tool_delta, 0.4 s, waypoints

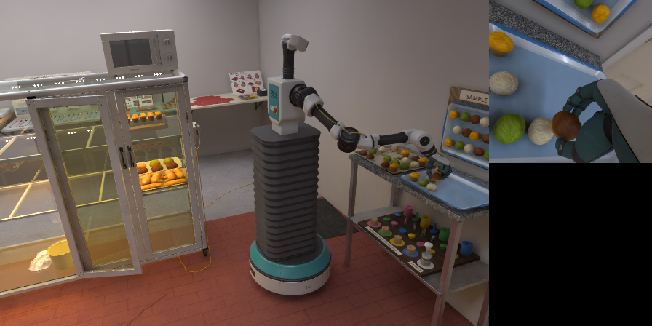R 879 725 1486, 0 100 1, 100 0 -8, 37, tips 14 20 124, 24 72 125, 6 72 125, -10 42 59, -22 41 53. Base. Camera 807, -2 38 93, 100 5 0

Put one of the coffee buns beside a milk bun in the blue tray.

R462518516501499504485t502505500i499498500m500498500r500500500l500500500
